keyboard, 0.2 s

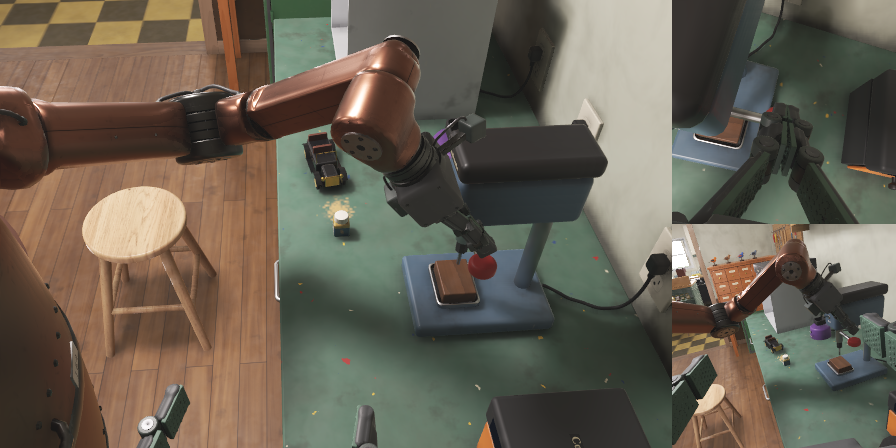R -48 438 232, 18 7 98, 98 -11 -18, 138. L 201 613 560, 60 80 5, 8 0 -100, 0. Camera 853, 0 72 70, 100 -1 0

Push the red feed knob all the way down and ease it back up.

L> d2 f12
